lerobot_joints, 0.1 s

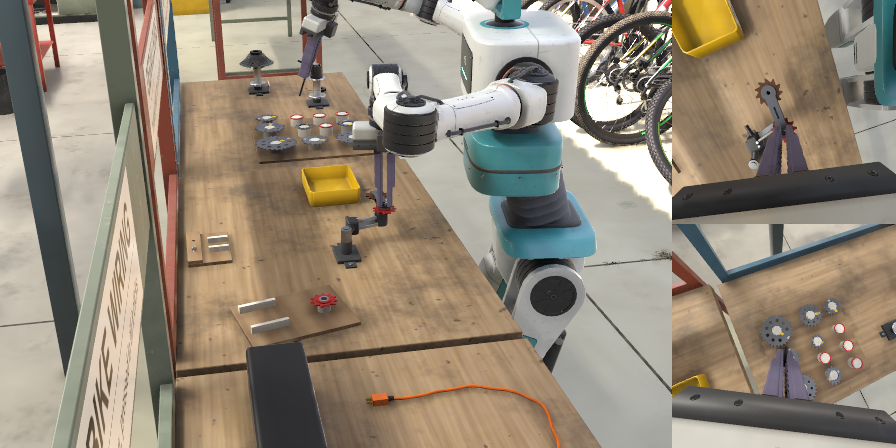R joints 100 68 -82 94 -100 94 -136, 526 -443 215, 32 -13 -94, -35 -94 2, 4. L joints 93 45 -91 132 -87 90 -4, 321 146 96, 0 0 -100, -100 2 0, 9. Torso joints 377. Base. Camera 346 1775 799, 4 -91 -42, -100 -4 -2
{"right_j1.pos": 100.5, "right_j2.pos": 68.3, "right_j3.pos": -82.3, "right_j4.pos": 94.4, "right_j5.pos": -99.9, "right_j6.pos": 93.6, "right_j7.pos": -135.5, "right_grip.pos": 3, "left_j1.pos": 93.3, "left_j2.pos": 44.6, "left_j3.pos": -90.6, "left_j4.pos": 131.6, "left_j5.pos": -87.2, "left_j6.pos": 89.7, "left_j7.pos": -4.2, "left_grip.pos": 7, "t1.pos": 377.1, "forward.pos": 0.0, "left.pos": 0.0, "turn_left.pos": 0.0}

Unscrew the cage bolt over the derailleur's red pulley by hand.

{"right_j1.pos": 100.5, "right_j2.pos": 68.4, "right_j3.pos": -82.3, "right_j4.pos": 94.5, "right_j5.pos": -99.9, "right_j6.pos": 93.6, "right_j7.pos": -135.5, "right_grip.pos": 0, "left_j1.pos": 93.1, "left_j2.pos": 44.5, "left_j3.pos": -90.4, "left_j4.pos": 131.8, "left_j5.pos": -87.3, "left_j6.pos": 89.9, "left_j7.pos": 23.1, "left_grip.pos": 0, "t1.pos": 377.1, "forward.pos": 0.0, "left.pos": 0.0, "turn_left.pos": 0.0}
